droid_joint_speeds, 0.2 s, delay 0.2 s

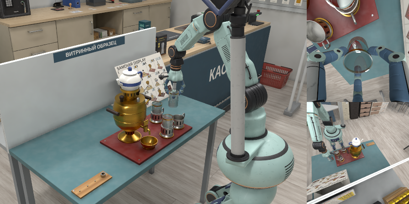R joints 14 21 107 3 43 39, 441 -110 136, 1 0 -100, 58 -82 1, 52, tips 0 -34 146, 29 17 146, -29 17 146. Torso joints 239. Base. Camera -483 1225 879, 56 -70 -44, -77 -64 3

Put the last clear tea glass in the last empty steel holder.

[-0.28, -0.45, 0.55, -0.06, -0.10, 0.32, 0.74, 0.000, 0.000, 0.000, 0.000, 0.000, 0.000, 0.000, 0.000, 0.000, 0.000, 0.000, 0.000, 0.00]
